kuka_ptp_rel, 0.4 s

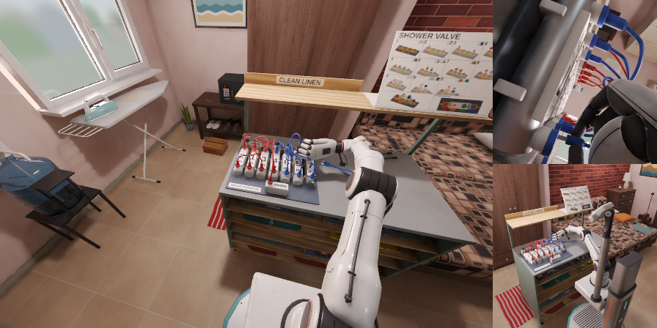R joints 16 64 48 30 124 124, 807 69 968, 60 75 -29, -78 63 3, 0, tips 22 53 153, 26 81 157, 9 64 89, -14 61 79, -32 59 72. Torso joints 470. Base. Head 14 43. Camera 21 176 1541, 71 17 -69, 23 -97 0

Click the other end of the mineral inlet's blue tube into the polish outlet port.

PTP_REL {A1 0.32, A2 0.47, A3 -0.87, A4 0.07, A5 2.36, A6 1.36}
SET_base({forward 0.1, left -0.1, turn_left -0.05})
